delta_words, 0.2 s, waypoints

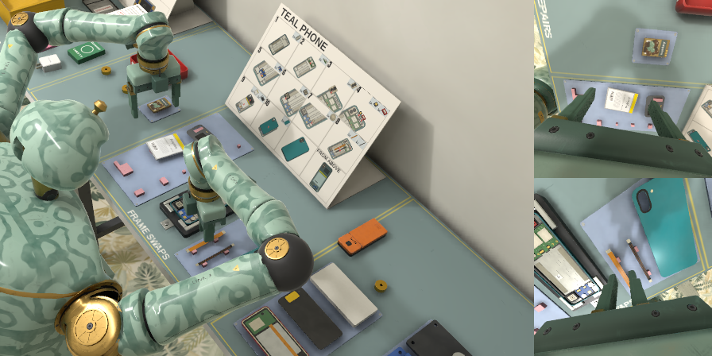R -17 1095 840, 4 100 -5, 35 -6 -94, 20. L -159 1042 1158, 1 100 -1, 87 0 49, 91. Base. Camera 1145, 7 74 67, 99 -10 0

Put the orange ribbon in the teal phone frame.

R right 1 down 5 near 1 tipaway 1 ccw 9 tipleft 1 L right 0 B500500500
